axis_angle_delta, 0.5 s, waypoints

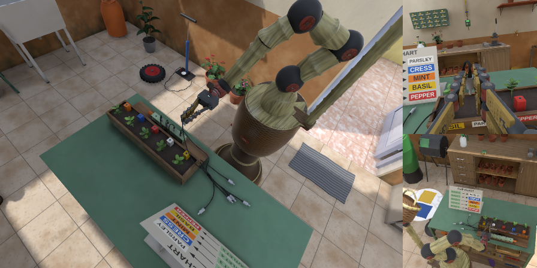R 506 -190 252, 99 10 -6, 10 -99 -7, 12. Base. Camera 849 184 920, -43 -34 -84, -73 68 9

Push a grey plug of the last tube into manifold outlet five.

position: 0.6 0.3 0.0; rotation: -0.91 0.16 0.39 0.8; gripper: 0.0
base: -0.5 -0.2 0.0
